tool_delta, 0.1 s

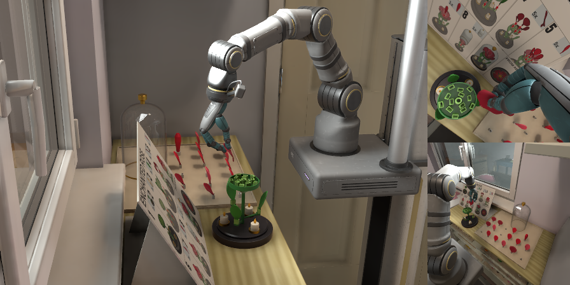R 34 489 1207, 50 86 6, -86 50 -9, 0, tips 13 35 104, 18 45 105, 4 45 105. Base. Camera 711, 0 37 93, 100 -1 0

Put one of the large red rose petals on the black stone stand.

R529514508497500501500t502514494i499491497m500495498 B500500500
